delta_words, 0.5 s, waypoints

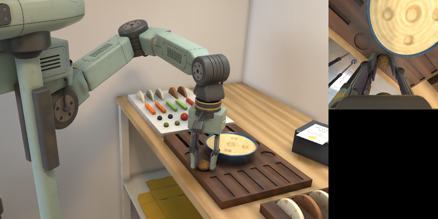R 112 473 810, 0 100 0, 92 0 -40, 34. Base. Camera 517, 1 38 93, 100 -2 0

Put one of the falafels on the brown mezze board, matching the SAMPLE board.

R left 1 down 2 away 1 tipaway 0 open 15 B500500500
